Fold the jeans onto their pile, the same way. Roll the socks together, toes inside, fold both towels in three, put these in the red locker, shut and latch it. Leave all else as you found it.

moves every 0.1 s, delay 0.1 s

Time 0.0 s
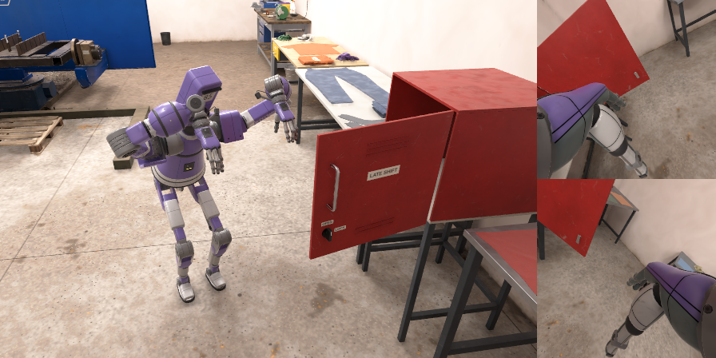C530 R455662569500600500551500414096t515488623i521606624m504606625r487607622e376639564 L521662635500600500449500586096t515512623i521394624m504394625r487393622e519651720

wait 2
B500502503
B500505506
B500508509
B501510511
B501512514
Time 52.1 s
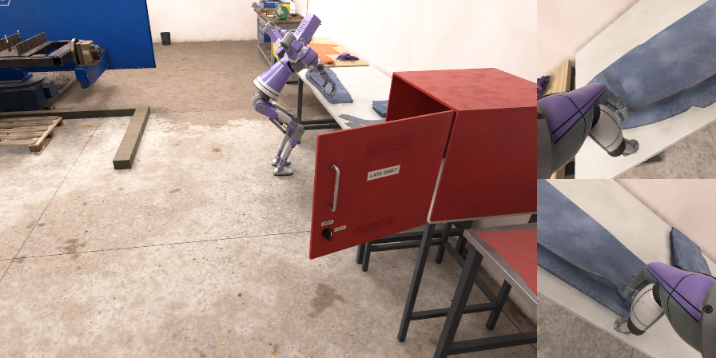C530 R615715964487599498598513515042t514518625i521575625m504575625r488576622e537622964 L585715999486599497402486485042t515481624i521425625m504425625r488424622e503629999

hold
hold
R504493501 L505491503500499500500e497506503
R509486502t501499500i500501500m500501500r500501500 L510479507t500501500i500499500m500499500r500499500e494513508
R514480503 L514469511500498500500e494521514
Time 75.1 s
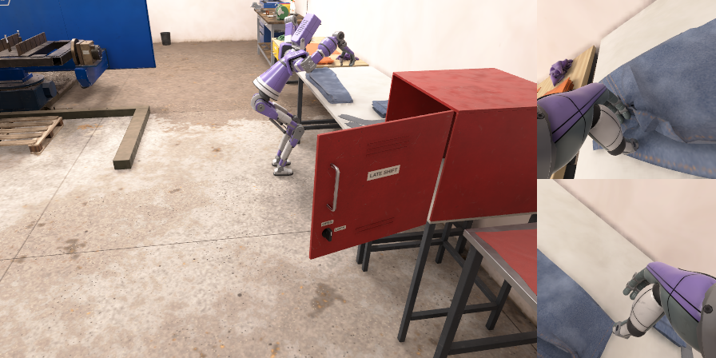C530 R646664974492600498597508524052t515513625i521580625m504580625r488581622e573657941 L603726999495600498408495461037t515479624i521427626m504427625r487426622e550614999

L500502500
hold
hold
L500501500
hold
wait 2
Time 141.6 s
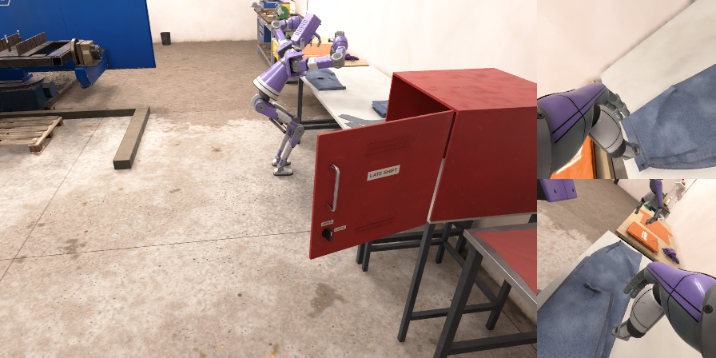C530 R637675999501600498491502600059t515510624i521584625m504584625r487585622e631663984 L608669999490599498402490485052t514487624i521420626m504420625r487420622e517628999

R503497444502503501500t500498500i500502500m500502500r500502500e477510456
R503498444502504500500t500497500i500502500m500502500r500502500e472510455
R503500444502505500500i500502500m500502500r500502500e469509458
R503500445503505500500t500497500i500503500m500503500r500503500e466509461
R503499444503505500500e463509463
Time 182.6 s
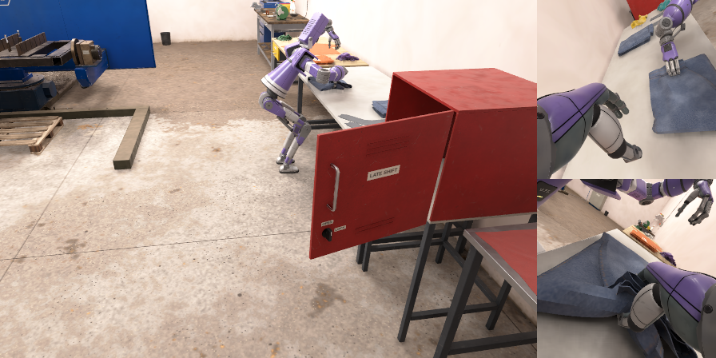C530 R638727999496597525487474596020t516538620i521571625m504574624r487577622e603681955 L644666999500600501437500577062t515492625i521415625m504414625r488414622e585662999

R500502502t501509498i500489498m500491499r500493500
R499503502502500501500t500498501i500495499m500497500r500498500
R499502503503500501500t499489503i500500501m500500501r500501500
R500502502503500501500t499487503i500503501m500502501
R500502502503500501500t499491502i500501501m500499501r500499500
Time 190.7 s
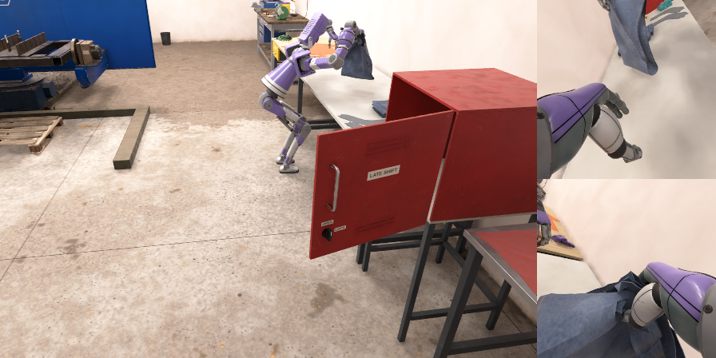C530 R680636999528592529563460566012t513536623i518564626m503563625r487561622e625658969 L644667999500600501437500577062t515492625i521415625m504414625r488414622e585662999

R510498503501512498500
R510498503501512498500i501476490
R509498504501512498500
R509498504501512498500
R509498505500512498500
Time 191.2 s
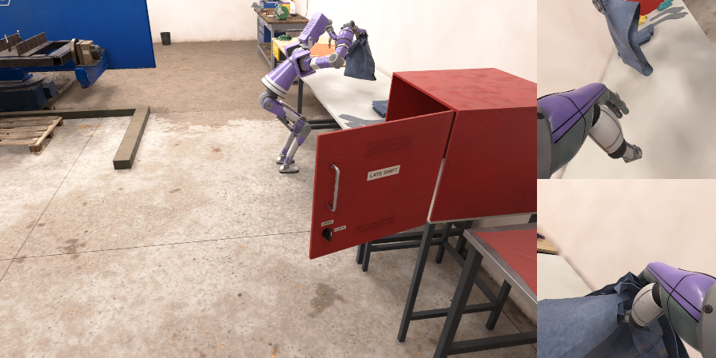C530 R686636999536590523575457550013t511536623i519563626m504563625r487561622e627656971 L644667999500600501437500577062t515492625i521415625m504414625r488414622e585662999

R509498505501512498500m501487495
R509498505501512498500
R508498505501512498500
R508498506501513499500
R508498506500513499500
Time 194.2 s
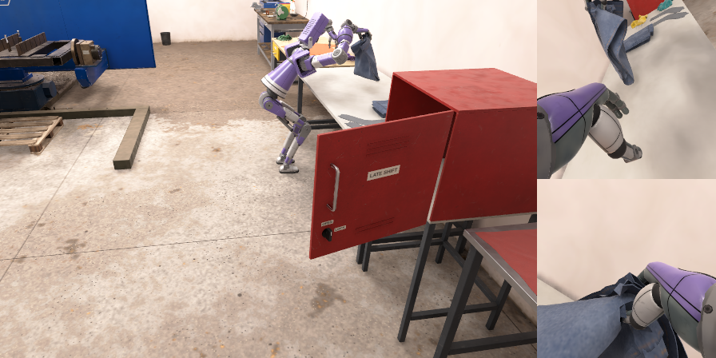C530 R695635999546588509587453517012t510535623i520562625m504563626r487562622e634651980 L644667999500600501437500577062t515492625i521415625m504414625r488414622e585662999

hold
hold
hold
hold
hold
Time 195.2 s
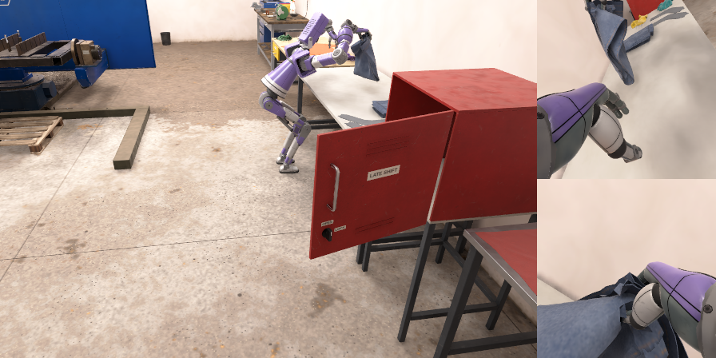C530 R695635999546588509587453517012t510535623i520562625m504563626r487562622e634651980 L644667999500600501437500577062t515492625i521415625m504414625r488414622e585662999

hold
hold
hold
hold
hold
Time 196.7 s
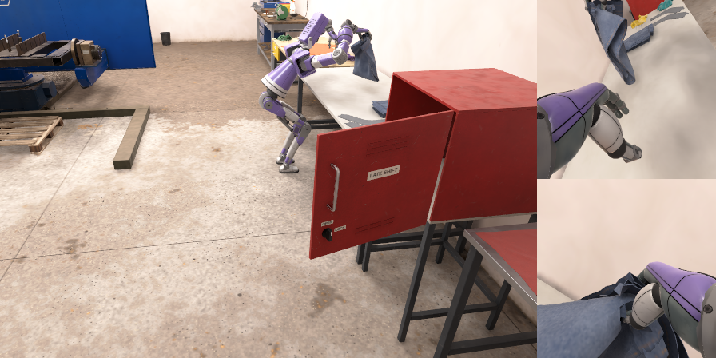C530 R695635999546588509587453517012t510535623i520562625m504563626r487562622e634651980 L644667999500600501437500577062t515492625i521415625m504414625r488414622e585662999

hold
hold
hold
hold
hold
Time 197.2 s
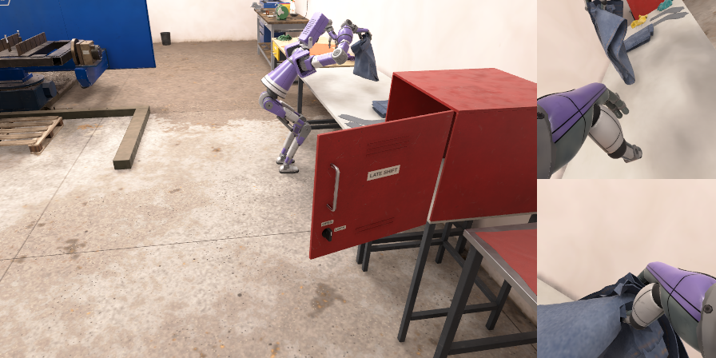C530 R695635999546588509587453517012t510535623i520562625m504563626r487562622e634651980 L644667999500600501437500577062t515492625i521415625m504414625r488414622e585662999

hold
hold
hold
hold
hold
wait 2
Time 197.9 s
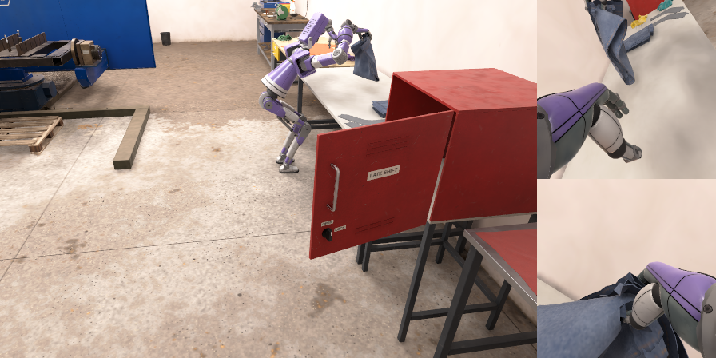C530 R695635999546588509587453517012t509535623i520562625m504563626r487562622e634651980 L644667999500600501437500577062t515492625i521415625m504414625r488414622e585662999

B500498500
B500495500
B500492500
B501490500
B501487500
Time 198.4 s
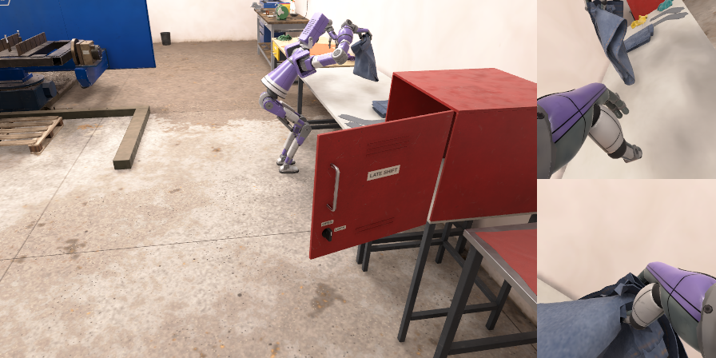C530 R695635999546588509587453517012t510535623i520562625m504563626r487562622e634651977 L645667999500600501437500578062t515492625i521415625m504414625r488414622e585662999

B501485500
B501483501
B501481501
B501478500
B501476500
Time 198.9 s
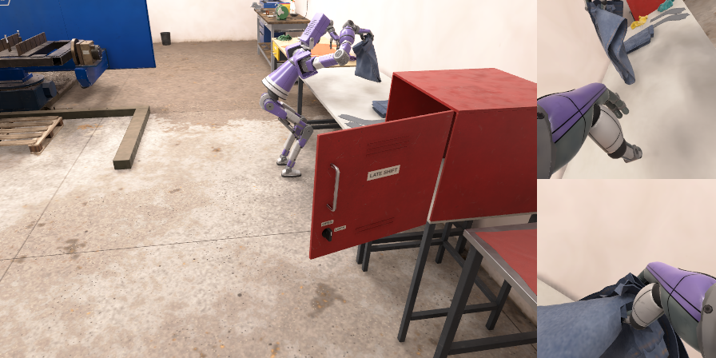C530 R697635999546588509587453517012t509535623i520562625m504563626r487562622e636651968 L647667999500600500437500577062t515492625i521415625m504414625r488414622e587662999

B502474500
B502472501
B502470501
B502469501
B502467500
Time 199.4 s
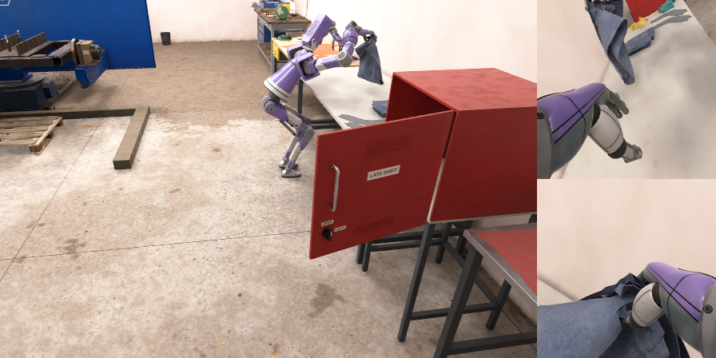C530 R701635999546588509587453517012t509535623i520562625m504563626r487562622e640651953 L650667999500600500437500577062t515492625i521415625m504414625r488414622e590662999

B502465500
B502464500
B502462501
B502461501
B503461501
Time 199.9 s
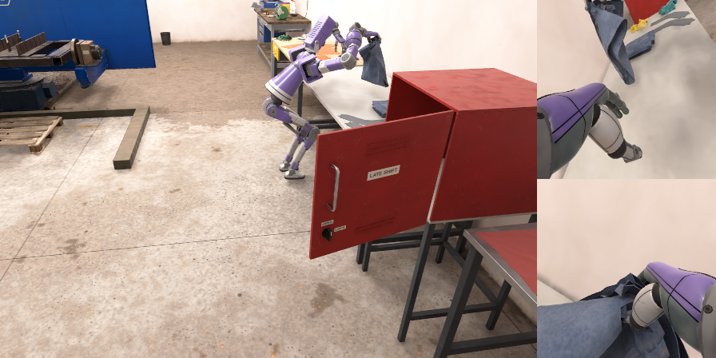C530 R705635999546588509587453517012t509535623i520562625m504563626r487562622e644651934 L654667999500600501436500577062t515492625i521415625m504414625r488414622e594662999

B503460500
B503460501
B502460501
B502459501
B502459500
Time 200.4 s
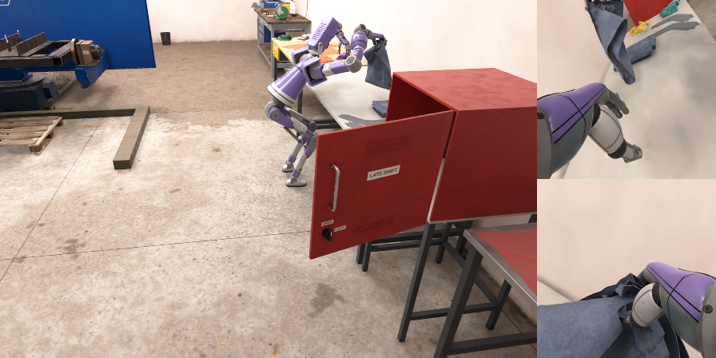C530 R710636981546588509587453517012t509535623i520562625m504563626r487562622e649651914 L658667999500600501436500577062t515492625i521415625m504414625r488414622e598662999

B503459500
B503460501
B503460501
B502460501
B502461500
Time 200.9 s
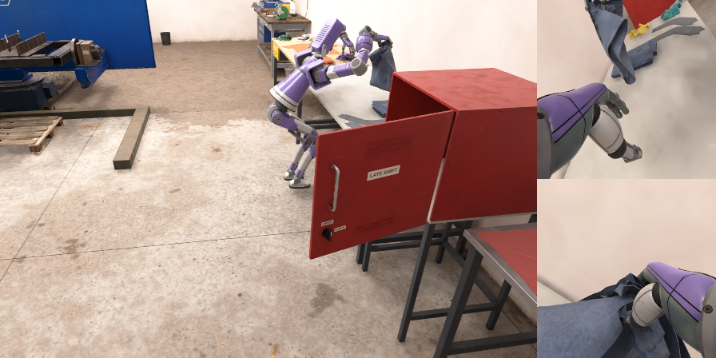C530 R715636961546588509587453518012t509535623i520562625m504563626r487562622e654651892 L663667999500600501436500577062t515492625i521415625m504414625r488414622e603662999

B502462501
B502463501
B502464501
B502465500
B502467500
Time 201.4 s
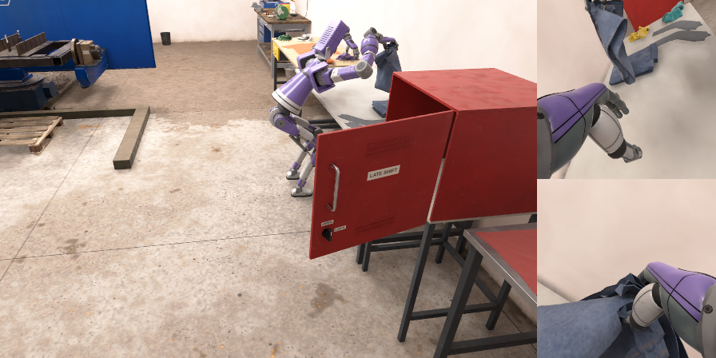C530 R719636941546588510586453518012t509535623i520562625m504563626r487562622e659651873 L667667999500600501436500577062t515492625i521415625m504414625r488414622e607662999

B502469500
B502471501
B502472501
B502474501
B502476500
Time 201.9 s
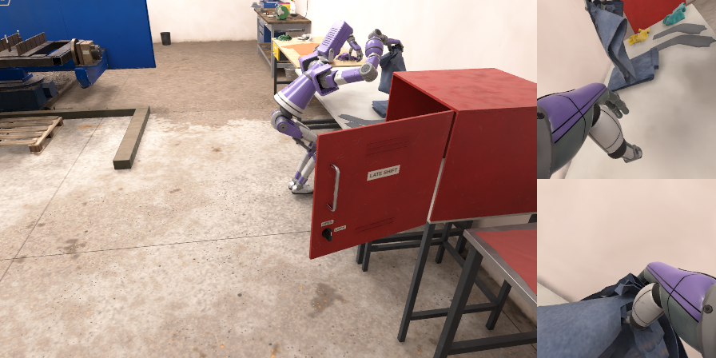C530 R723636926546588510586453518012t509535623i520562625m504563626r487562622e663651859 L671666999500600501436500577062t515492625i521415625m504414625r488414622e610662999

B501478500
B501481500
B501483500
B501485500
B501487500
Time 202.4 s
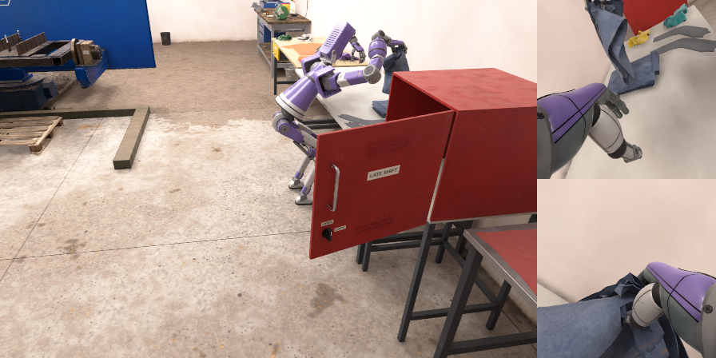C530 R725635915546588510586453518012t509535623i520562625m504563626r487562622e665651849 L673667999500600501436500577062t515492625i521415625m504414625r488414622e613662999

B501490501
B500492501
B500495500
hold
hold
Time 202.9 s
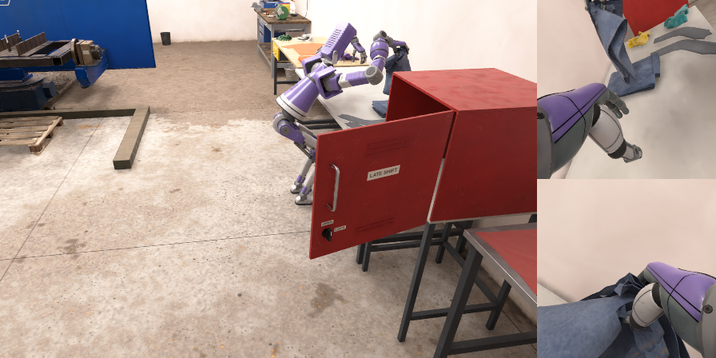C530 R726635911546588510586453518012t509535623i520562625m504563626r487562622e666651845 L674666999500600501436500576062t515492625i521415625m504414625r488414622e613662999

hold
hold
hold
hold
hold
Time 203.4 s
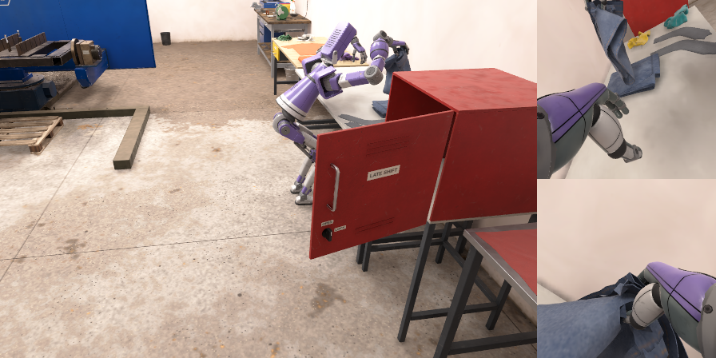C530 R726635911546588510586453518012t509535623i520562625m504563626r487562622e666651845 L674667999500600501436500577062t515492625i521415625m504414625r488414622e613662999

hold
hold
hold
hold
hold
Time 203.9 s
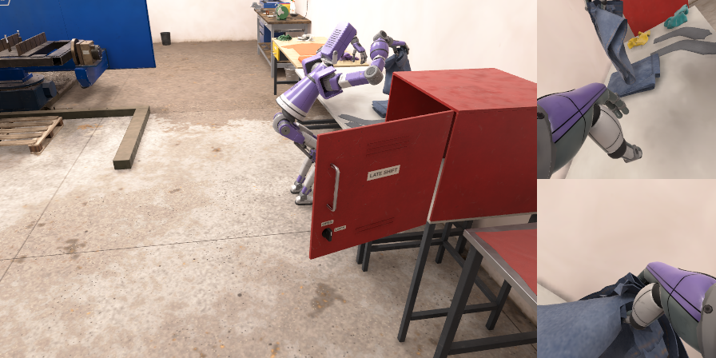C530 R726635911546588510586453518012t509535623i520562625m504563626r487562622e666651845 L674667999500600501436500576062t515492625i521415625m504414625r488414622e613662999

hold
hold
hold
hold
hold
hold
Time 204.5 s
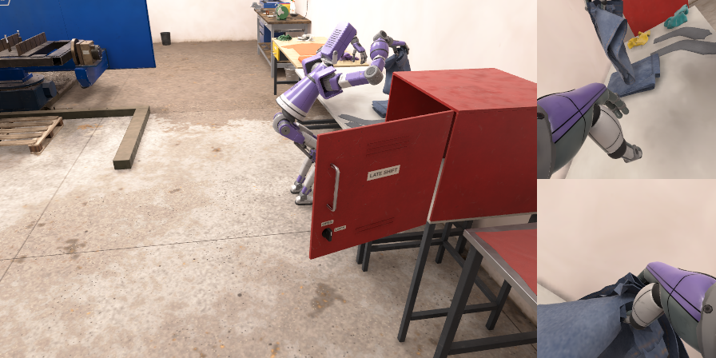C530 R726635911546588510586453518012t509535623i520562625m504563626r487562622e666651845 L674667999500600501436500576062t515492625i521415625m504414625r488414622e613662999

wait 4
B500501500
B499505500
B497512499
B495520499
B494526499
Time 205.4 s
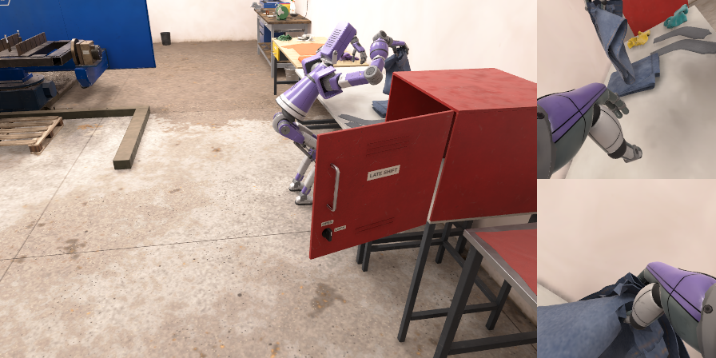C530 R725636914546588510586453518012t509535623i520562625m504563626r487562622e664651849 L673667999500600501436499577062t515492625i521415625m504414625r488414622e612662999

B494530498
B493532498
B493533498
B493531498
B493529498
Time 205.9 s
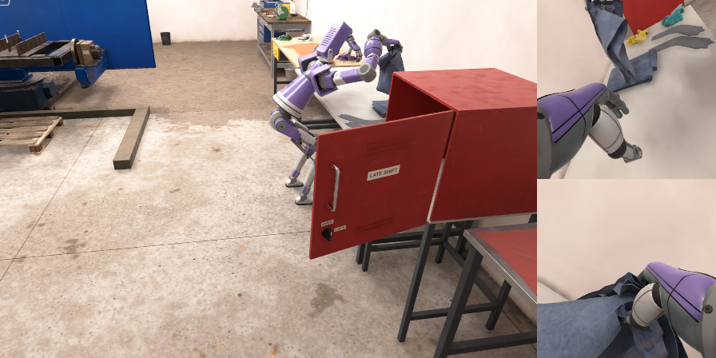C530 R718635929546588509587453517012t509535623i520562625m504563626r487562622e657651865 L667666999500600501436500577062t515492625i521415625m504414625r488414622e606662999

B494524499
B496518499
B498510499
hold
hold
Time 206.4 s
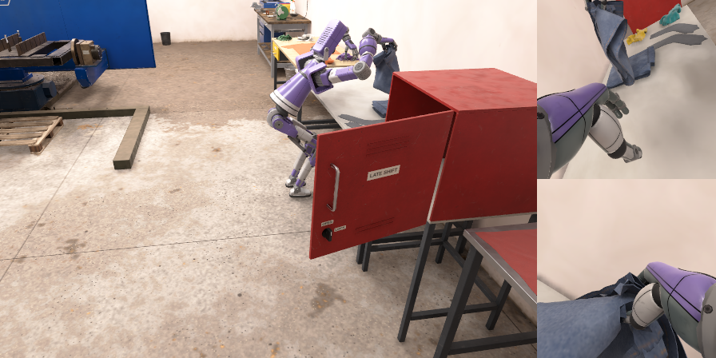C530 R714635938546588509587453517012t509535623i520562625m504563626r487562622e653651872 L663667999500600500437500577062t515492625i521415625m504414625r488414622e603662999

hold
hold
hold
hold
hold
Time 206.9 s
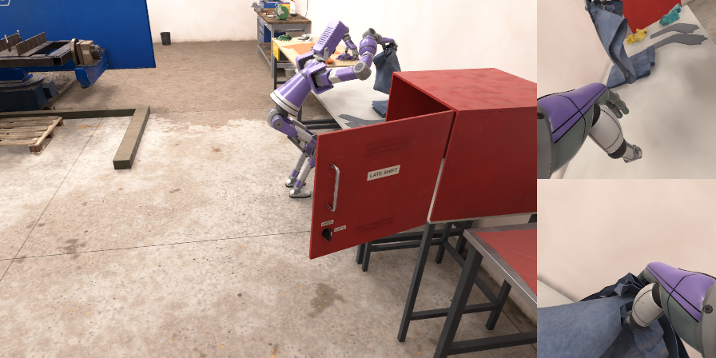C530 R714635938546588509587453517012t509535623i520562625m504563626r487562622e653651872 L664667999500600501437500577062t515492625i521415625m504414625r488414622e604662999

hold
hold
hold
R506499498
R513500497500502499500
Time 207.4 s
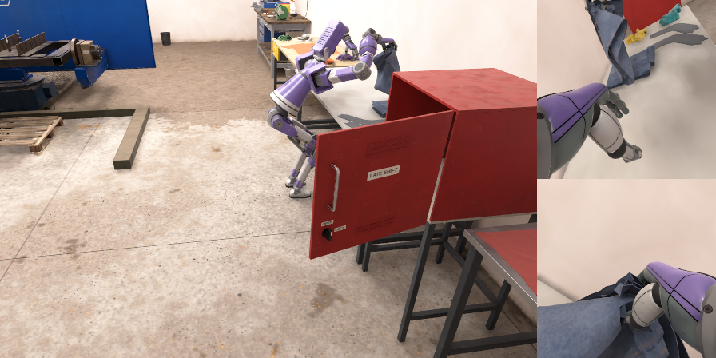C530 R715635938546588509587453517012t509535623i520562625m504563626r487562622e653651872 L663667999500600501437500577062t515492625i521415625m504414625r488414622e603662999

R519501495500503499500
R523501494500503499500
R525501494500503499500
R526501494500503499500
R525500494500503499500
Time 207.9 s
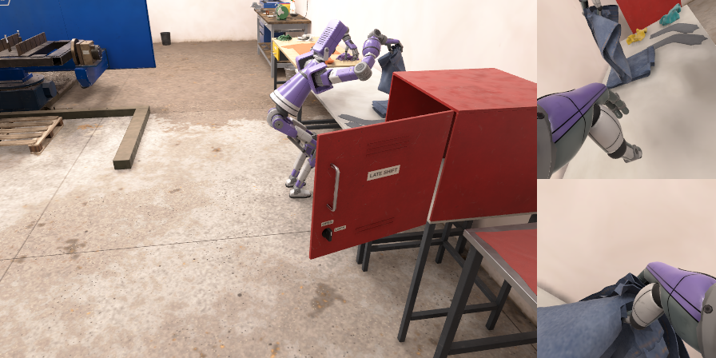C530 R726637935547588507587453513012t509535623i520562625m504563626r487562622e656653875 L664667999500600501437500577062t515492625i521415625m504414625r488414622e603662999

R525500494500503499500
R525501494500503498500
R525501494500503498500e504500506
R525501494500503499500e504500507
R525500494500503499500e505499509
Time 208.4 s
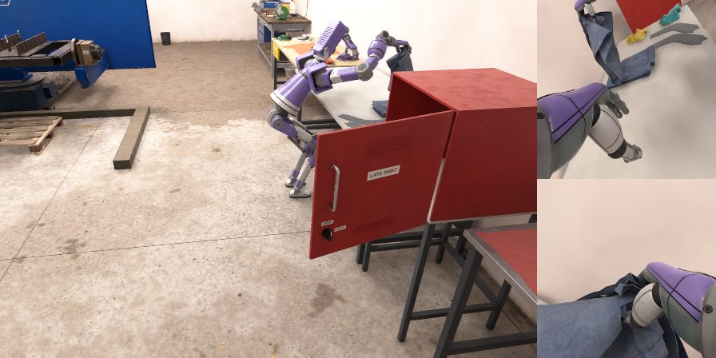C530 R740638931548588505587452509012t509535623i520562625m504563626r487562622e659653879 L664666999500600501437500577062t515492625i521415625m504414625r488414622e603662999

R525501494500503498500e506499510
R525500494500503498500
R524501494501503499500
R525500494501503499500
R525501494500504498500
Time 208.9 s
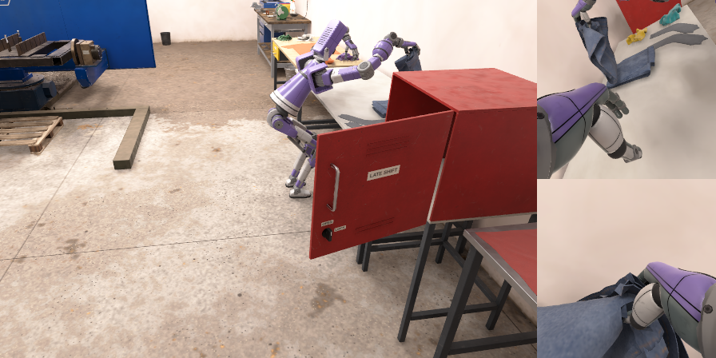C530 R754640928548588503587452505012t508535623i520562625m504563626r487563622e663653886 L664666999500600501437500577062t515492625i521415625m504414625r488414622e604662999

R524501494
R525501494500503498500
R524500494500503499500
R520499496500503499500
R514498497
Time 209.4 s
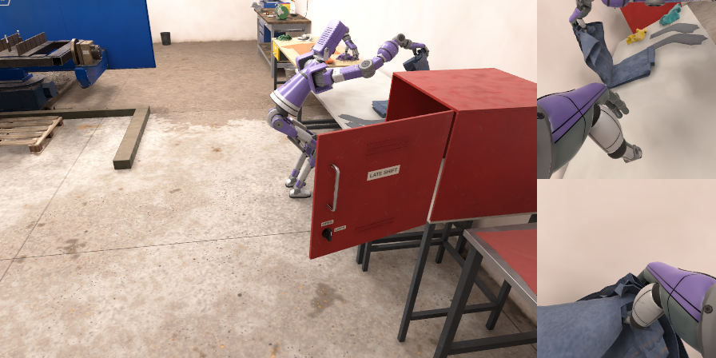C530 R768642924549587501587451501012t508535623i520562625m504563626r487563622e667652895 L664667999500600501437500577062t515492625i521415625m504414625r488414622e604662999

R506498499
R501498499
R499498500500501499500
hold
hold
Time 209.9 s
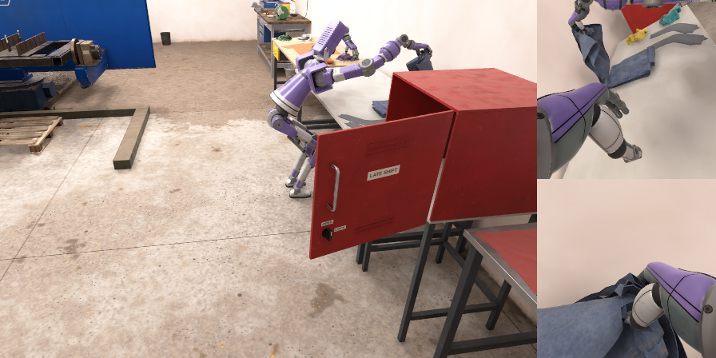C530 R771642924550587500587450500012t508535623i520561625m504563626r487563622e667652897 L664667999500600501437500577062t515492625i521415625m504414625r488414622e604662999

hold
hold
hold
hold
hold
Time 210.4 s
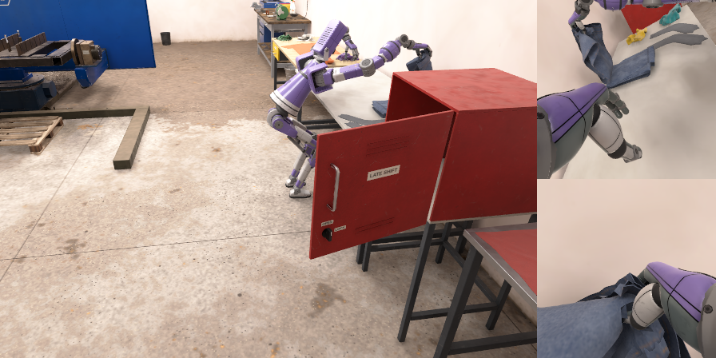C530 R771642924550587500587450500012t508535623i520561625m504563626r487563622e667652897 L664667999500600501437500577062t515492625i521415625m504414625r488414622e604662999

hold
hold
hold
hold
hold
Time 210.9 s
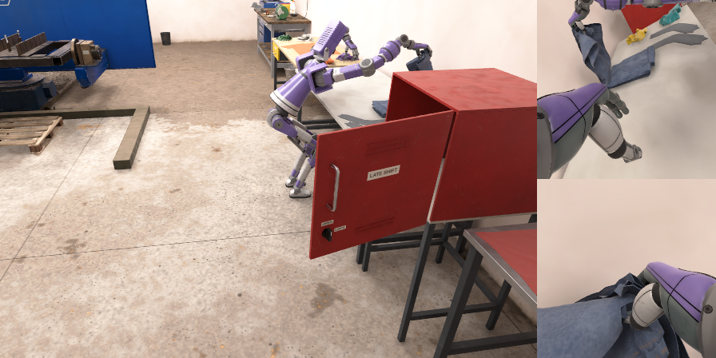C530 R771642924550587500587450500012t508535623i520561625m504563626r487563622e667652897 L664667999500600501437500577062t515492625i521415625m504414625r488414622e604662999

hold
hold
hold
hold
hold
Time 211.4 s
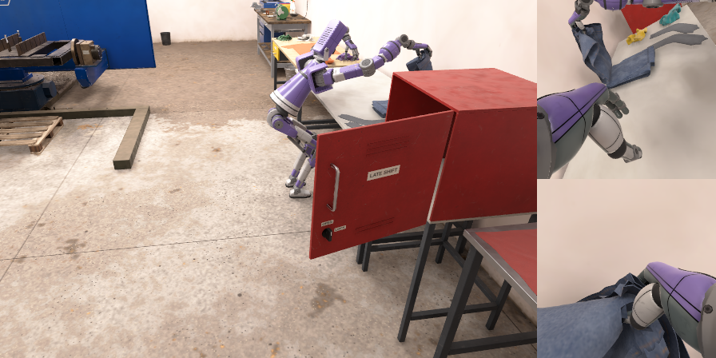C530 R771642924550587500587450500012t508535623i520561625m504563626r487563622e667652897 L664667999500600501437500577062t515492625i521415625m504414625r488414622e604662999

hold
hold
hold
hold
hold
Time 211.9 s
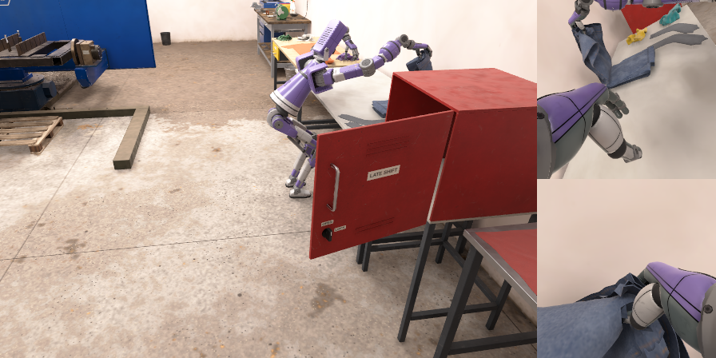C530 R771642924550587500587450500012t508535623i520561625m504563626r487563622e667652897 L664667999500600501437500577062t515492625i521415625m504414625r488414622e604662999

hold
hold
hold
hold
hold
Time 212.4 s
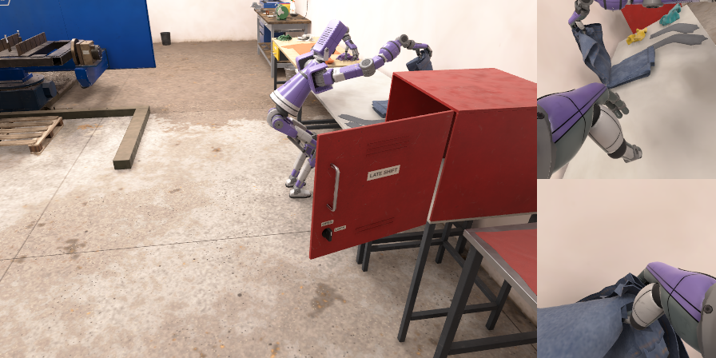C530 R771642924550587500587450500012t508535623i520561625m504563626r487563622e667652897 L664667999500600501437500577062t515492625i521415625m504414625r488414622e604662999

hold
hold
hold
hold
hold
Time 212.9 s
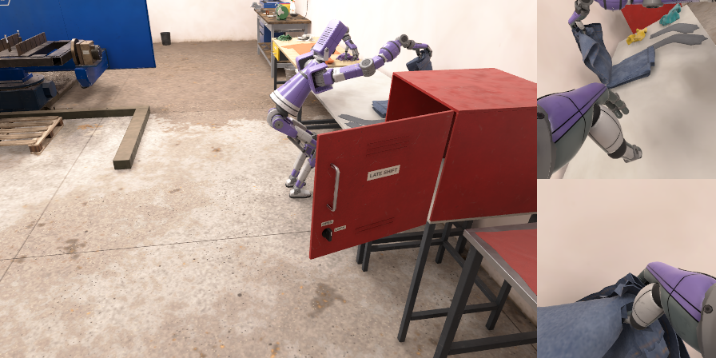C530 R771642924550587500587450500012t508535623i520561625m504563626r487563622e667652897 L664667999500600501437500577062t515492625i521415625m504414625r488414622e604662999

hold
hold
hold
hold
hold
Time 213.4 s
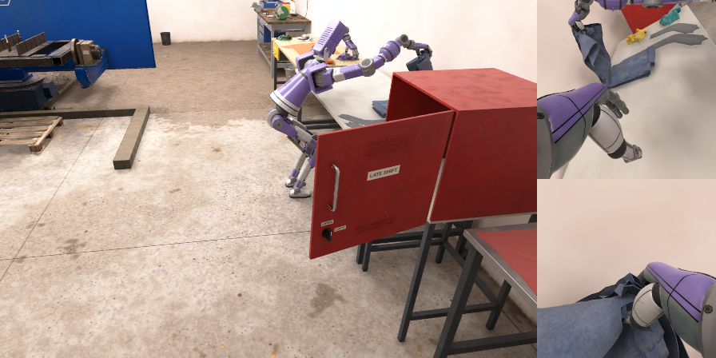C530 R771642924550587500587450500012t508535623i520561625m504563626r487563622e667652897 L664667999500600501437500577062t515492625i521415625m504414625r488414622e604662999

hold
hold
hold
hold
hold
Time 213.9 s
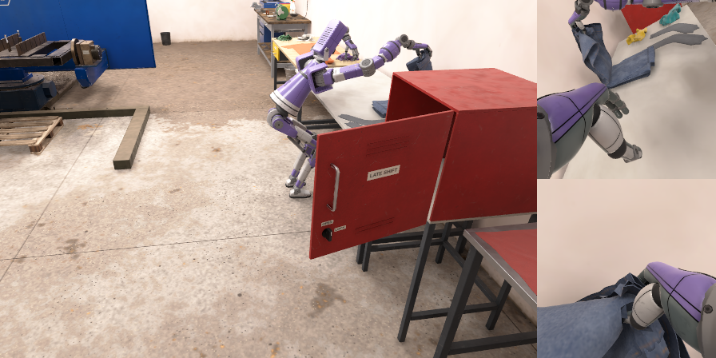C530 R771642924550587500587450500012t508535623i520561625m504563626r487563622e667652897 L664667999500600501437500577062t515492625i521415625m504414625r488414622e604662999

hold
hold
hold
hold
hold
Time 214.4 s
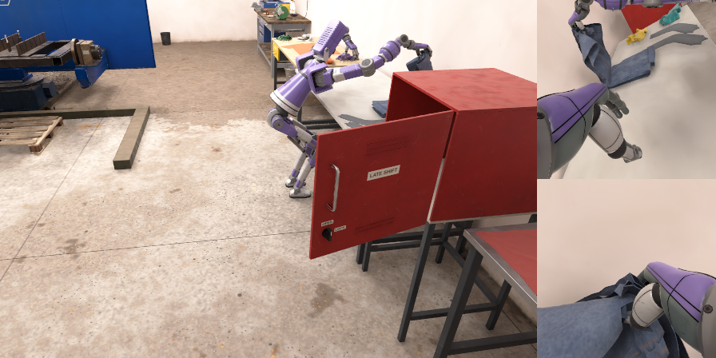C530 R771642924550587500587450500012t508535623i520561625m504563626r487563622e667652897 L664667999500600501437500577062t515492625i521415625m504414625r488414622e604662999

hold
hold
R499504500
R499511500
R498518500e499509487
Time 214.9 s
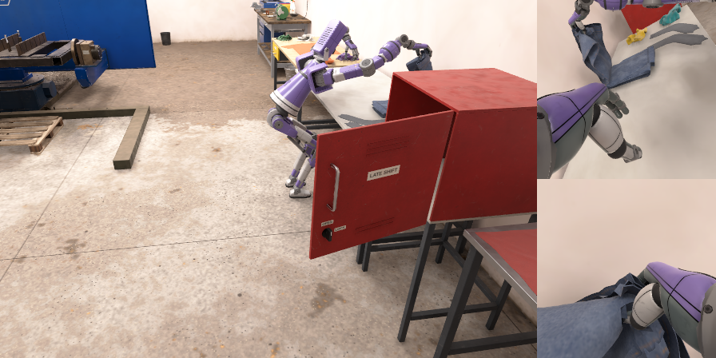C530 R771644924550587500587450500012t508535623i520561625m504563626r487563622e667654895 L663667999500600501437500577062t515492625i521415625m504414625r488414622e604662999

R496518500500500499500
R492517498500499498500
R487515497500499498500
R482511495500499498500
R477511494500499498500
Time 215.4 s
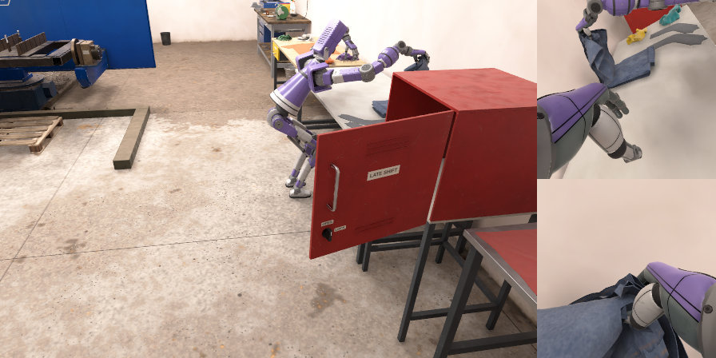C530 R767653923552585500585448501012t508535623i520562625m504563626r487563622e664661884 L664667999500600501437500577062t515492625i521415625m504414625r488414622e603662999

R475511493500499498500
R476512494500498498500
R479513494500498498500
R480514495501498498500
R481515495501498498500
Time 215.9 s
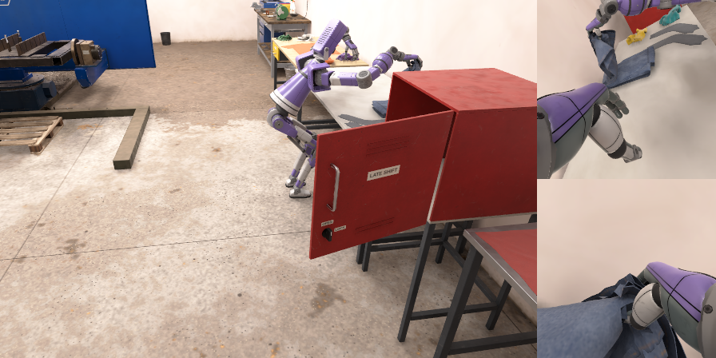C530 R755660920556583502583444504012t509535623i520562625m504563626r487563622e657668871 L664667999500600500437500577062t515492625i521415625m504414625r488414622e603662999

R481515495500499497500e483506480
R482516495500499497500e483508481
R482515495500498498500e484509483
R483516495500498498500e484508485
R483516495
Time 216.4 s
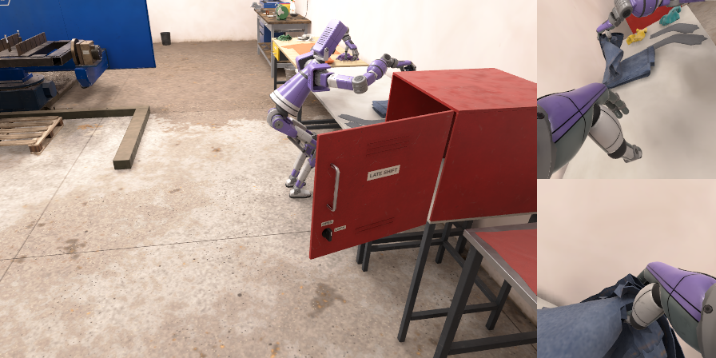C530 R746669917559580504580441506012t509535623i520562625m504563626r487563622e648672861 L664667999500600500437500577062t515492625i521415625m504414625r488414622e604662999

R483517495501499498500
R484518496500498498500
R484517496500498498500
R485518496500499498500
R485519495501499498500
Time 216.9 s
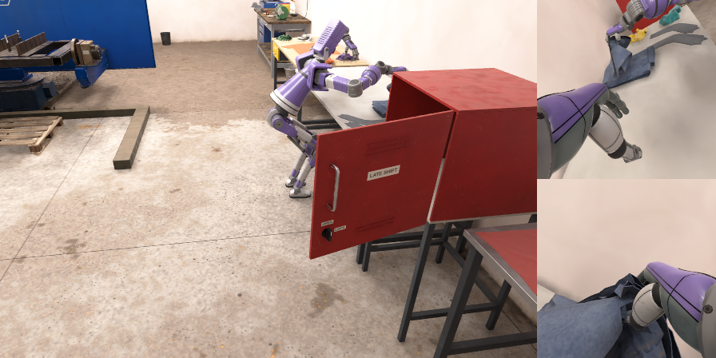C530 R737678915562578506578437508012t509536623i520562625m504563626r487563622e639676855 L663667999500600501437500577062t515492625i521415625m504414625r488414622e603661999

R485518495501498498500
R485519495
R486519496500499498500
R489515497500499498500
R492511498500499499500
